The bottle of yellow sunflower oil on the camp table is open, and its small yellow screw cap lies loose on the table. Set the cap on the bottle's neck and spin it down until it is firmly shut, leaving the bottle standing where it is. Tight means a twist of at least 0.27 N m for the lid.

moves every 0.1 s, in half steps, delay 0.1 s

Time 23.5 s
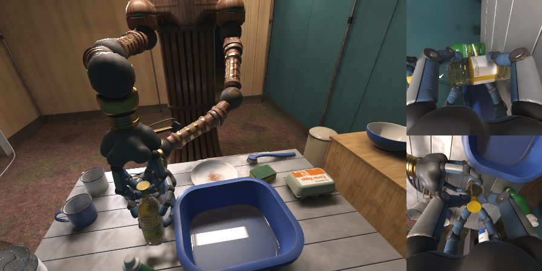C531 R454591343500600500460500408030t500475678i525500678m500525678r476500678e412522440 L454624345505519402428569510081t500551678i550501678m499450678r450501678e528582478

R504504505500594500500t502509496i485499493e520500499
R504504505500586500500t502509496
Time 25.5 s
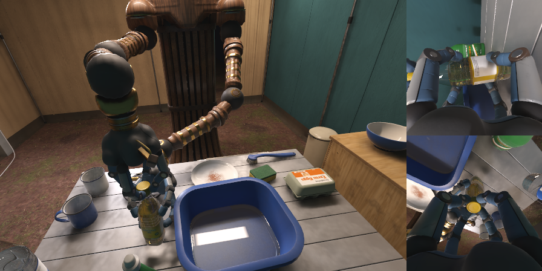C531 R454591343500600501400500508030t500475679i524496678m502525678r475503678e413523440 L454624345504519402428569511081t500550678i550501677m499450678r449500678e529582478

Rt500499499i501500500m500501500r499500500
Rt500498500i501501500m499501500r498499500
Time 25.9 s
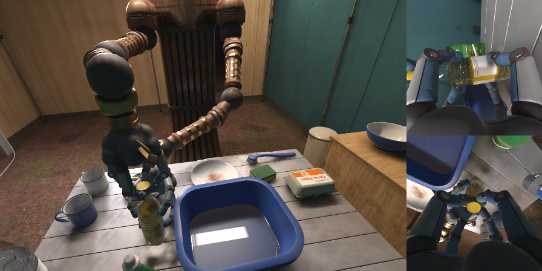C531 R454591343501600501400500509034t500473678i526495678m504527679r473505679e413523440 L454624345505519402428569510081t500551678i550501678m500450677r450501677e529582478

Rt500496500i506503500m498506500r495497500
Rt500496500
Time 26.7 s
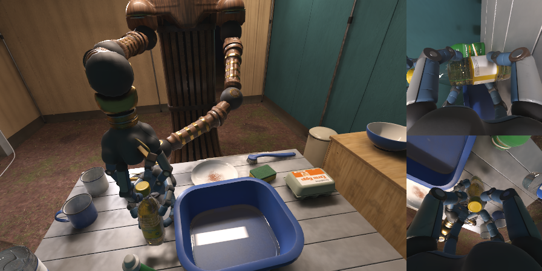C531 R454589344501600501400501509055t500462678i537499678m500537678r463500679e412523440 L454624345505519402428569510083t500551678i551502678m499449678r449500678e528582478

R500444515489490499500 L502496508t500502500i502499500m501499500r499502500
R499452519483490498500 L501494518t500502500i503498500m502498500r498502500
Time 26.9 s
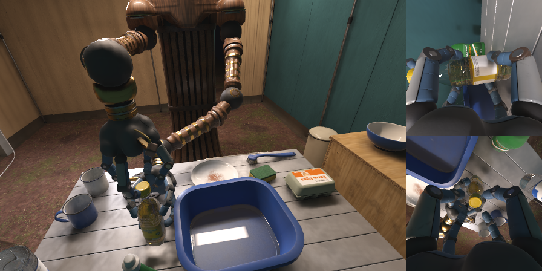C531 R454584344501600499400501505068t500456678i543500678m500544679r457500679e409521440 L454624345505519402428569510085t500553678i552503678m498448678r447499678e528582478

R498460523479490498500e424500510 L500494529t500509500i510497500m502490500r491502500
R498460530476490496500 L498490540t500517500i517497500m503482500r483502500
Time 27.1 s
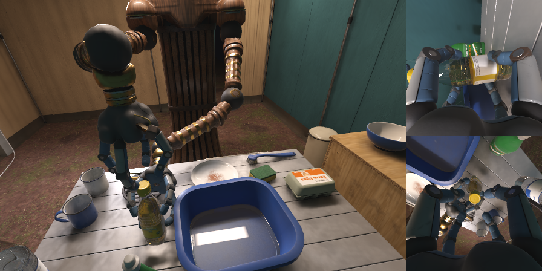C531 R454579345501600492400501501070t500455678i545500678m500545679r456500679e400521441 L454624347505519402428569510088t500554679i554503678m498447678r446499678e530583479

R497456534472490497500 L498486546t500521500i522498500m502477500r478501500
R496456540470490496500 L500478554m500483500e526514512
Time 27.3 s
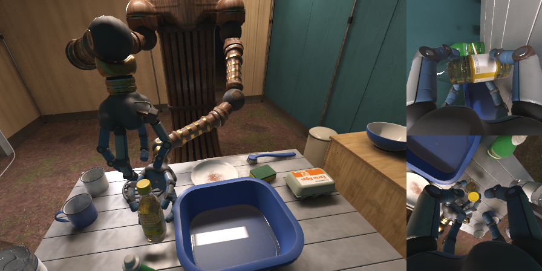C531 R454575348502599483400502497070t500455678i545500678m500545679r456500679e390521443 L453623351505519402428569510104t500563679i562501678m500439678r439500678e532585480

R496460547468490496500 L499468565i509500500m499491500r491499500e531516514
R493464550468490498500 L499456565508498500500e530510511
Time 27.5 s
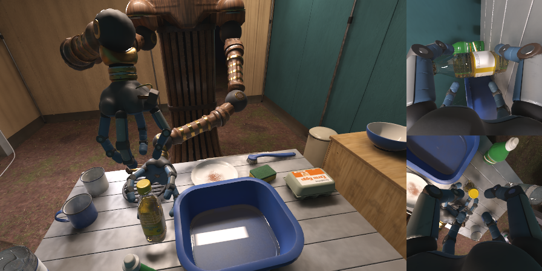C531 R453570351504596472400502493070t500455678i545500678m500545679r456500679e379521446 L453621356505520402428569510131t500576679i575500678m501425678r425501678e536587482

R493468550468490498500 L499448558523498502500m500500501r499500501e525498499
R496472545471490500500 L499444550530498502500r500500501e516486489
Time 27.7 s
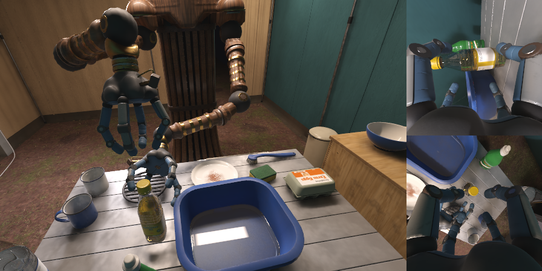C531 R452566356506591460401502489070t500455678i545500678m500545679r456500679e370522450 L453617364505522403428569512135t500577679i577500678m500423678r423500678e540589483

R496478540477492500500 L499444542529498500500e506480484
R496482532482494501500 L499448534527498501500e499476480
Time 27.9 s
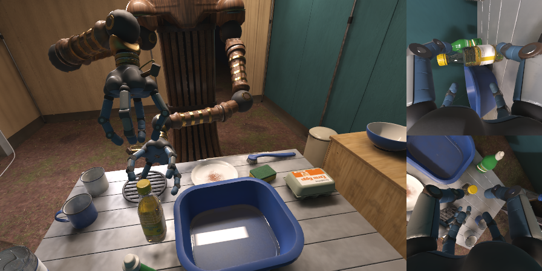C531 R452562361508586449401501485070t500455678i545500678m500545679r456500679e362524454 L453612369505533406428567519135t500577679i577500678m500423679r422500679e543588483

R499486525486494502500 L499454527525498501500
R500490516492496500500 L500462523519498501500
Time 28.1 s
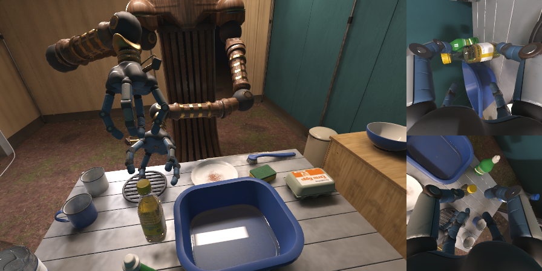C531 R451560364509582443401499483070t500455678i545500678m500545679r456500679e358524457 L452607373505542409428564526135t500577679i577500678m500423679r423500679e543586481

L501470518515498500500
L501480512511498501500
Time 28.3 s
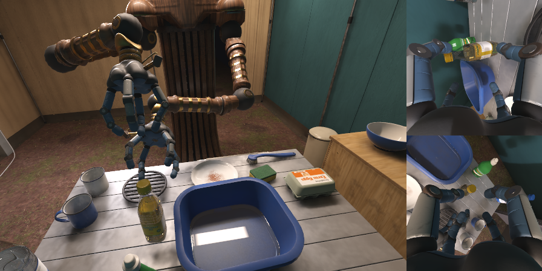C531 R451559366510580441402498481070t500455678i545500678m500545679r456500679e356525458 L452603376506549413427562530135t500578679i577500678m500423679r423500679e543584479

L500490506504500501500
hold
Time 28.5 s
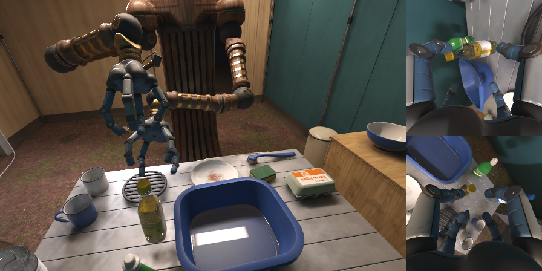C531 R451559366510580440402499481070t500455678i545500678m500545679r456500679e356525458 L452601377506553415427560532135t500578679i577500678m500423679r423500679e542583478

hold
R501496504
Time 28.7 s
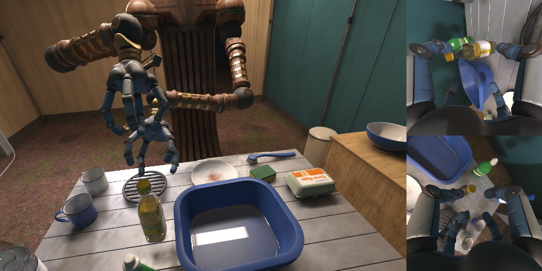C531 R451559366510580441402499481070t500455678i545500678m500545679r456500679e356525458 L452601377506553415427560533135t500578679i577500678m500423679r423500679e542583478

hold
hold
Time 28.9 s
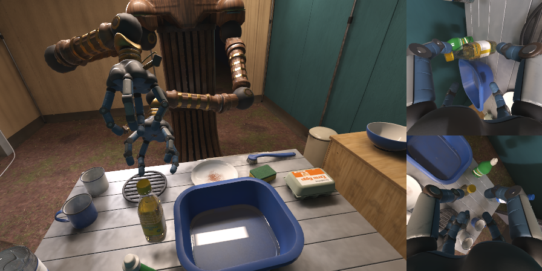C531 R451559366510580441402499481070t500455678i545500678m500545679r456500679e356525458 L452601377506553415427560533135t500578679i577500678m500423679r423500679e542583478

R502498501
hold
hold
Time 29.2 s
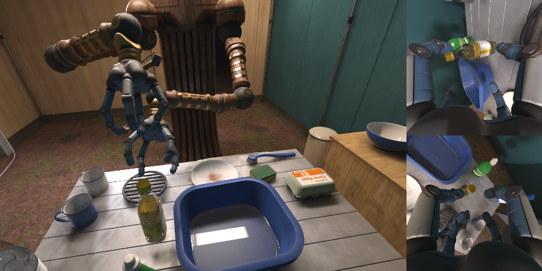C531 R451559365510580441402498481070t500455678i545500678m500545679r456500679e356525458 L452601377506553415427560533135t500578679i577500678m500423679r423500679e542583478

hold
hold
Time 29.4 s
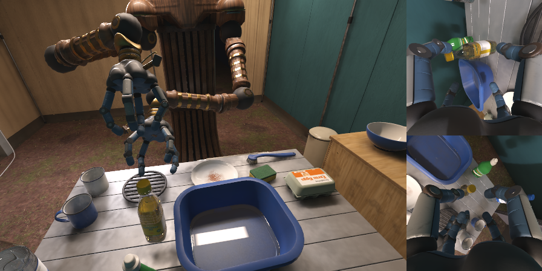C531 R451559365510580441402498481070t500455678i545500678m500545679r456500679e356525458 L452601377506553415427560533135t500578679i577500678m500423679r423500679e542583478

hold
hold
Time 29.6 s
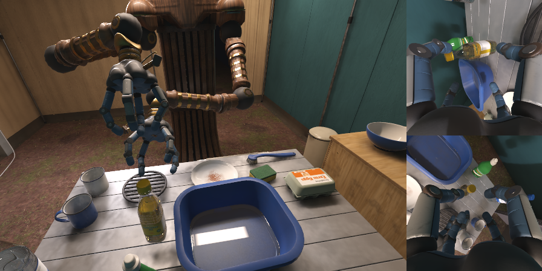C531 R451559365510580441402499481070t500455678i545500678m500545679r456500679e356525458 L452601377506553415427560533135t500578679i577500678m500423679r423500679e542583478

hold
hold
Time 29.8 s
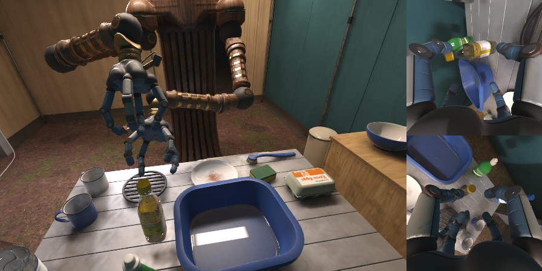C531 R451559365510580441402499481070t500455678i545500678m500545679r456500679e356525458 L452601377506553415427560533135t500578679i577500678m500423679r423500679e542583478

hold
hold
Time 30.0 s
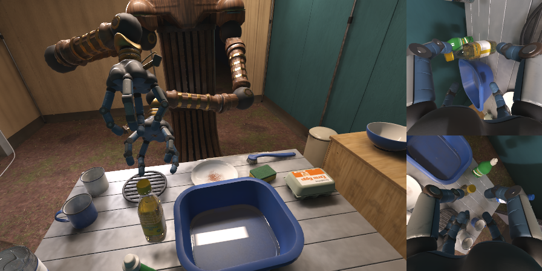C531 R451559365510580441402498481070t500455678i545500678m500545679r456500679e356525458 L452601377506553415427560533135t500578679i577500678m500423679r423500679e542583478

done
